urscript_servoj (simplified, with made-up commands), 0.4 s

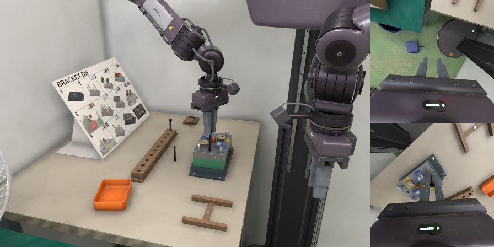R joints 17 75 -84 137 -43 -55 43, 132 -218 149, -1 0 -100, 99 -13 -1, 12. L joints 86 37 -124 124 -60 -22 111, 299 139 185, 1 0 -100, -86 -50 0, 24. Torso joints 910. Camera 841 251 531, -72 -57 -39, -62 79 -1
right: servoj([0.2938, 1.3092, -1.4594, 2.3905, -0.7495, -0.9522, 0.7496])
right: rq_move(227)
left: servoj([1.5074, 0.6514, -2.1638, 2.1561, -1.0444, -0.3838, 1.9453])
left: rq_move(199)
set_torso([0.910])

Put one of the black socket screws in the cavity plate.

right: servoj([0.2794, 1.2923, -1.4747, 2.3512, -0.6857, -0.9507, 0.6921])
right: rq_move(255)
